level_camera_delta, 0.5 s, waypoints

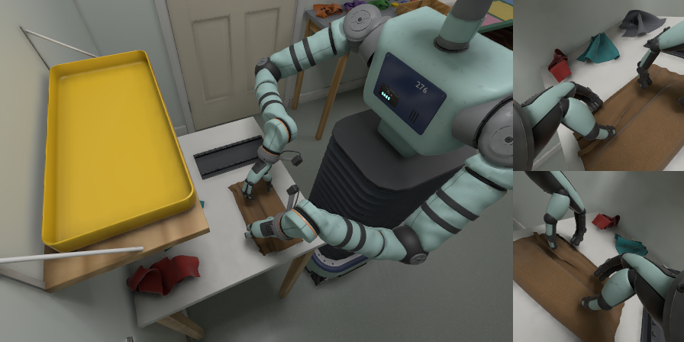R 30 664 409, 17 97 -16, -87 7 -49, 43, tips 13 11 105, 18 67 105, 3 67 105. L 37 670 303, 7 90 42, 96 -18 23, 43, tips 13 -11 105, 18 -67 105, 3 -67 105. Base. Camera 709, 2 80 59, 100 -3 0

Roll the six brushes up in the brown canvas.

R488504495496499489501t500500500i499500500m500500500 L507501502499499498501t500500500i500500500m500500500 B500500500
